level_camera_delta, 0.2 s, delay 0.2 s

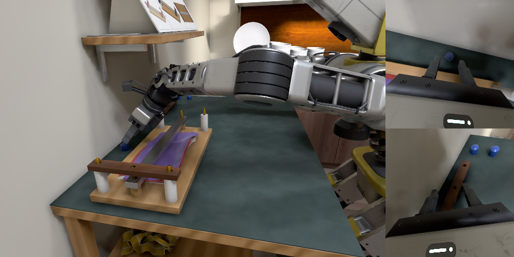R -122 295 1021, -29 64 71, 93 0 37, 60. L -194 291 643, -62 78 14, 23 0 97, 44. Base. Camera 342, -1 39 92, 100 3 0

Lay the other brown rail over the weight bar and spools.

R500515500
